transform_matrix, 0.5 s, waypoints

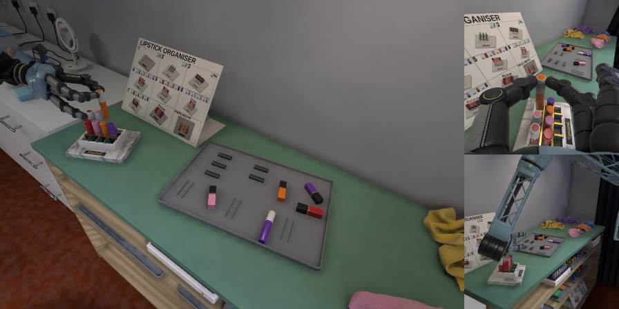R 677 262 198, 45 -86 -22, -89 -47 0, 12, tips 0 -19 175, 30 99 175, 0 16 177, -30 96 176. Camera 224 -422 581, 70 30 -65, 45 -89 8
matrix: 0.106 -0.885 0.453 0.677 -0.195 -0.465 -0.863 0.262 0.975 0.003 -0.222 0.198; gripper: 0.012; thumb: 0.000 -0.019 0.175; index: 0.030 0.099 0.175; middle: 0.000 0.016 0.177; ring: -0.030 0.096 0.176

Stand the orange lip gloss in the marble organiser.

matrix: 0.107 -0.884 0.455 0.678 -0.195 -0.467 -0.862 0.261 0.975 0.004 -0.223 0.150; gripper: 0.001; thumb: 0.000 -0.009 0.171; middle: 0.000 0.001 0.171; ring: -0.030 0.095 0.176
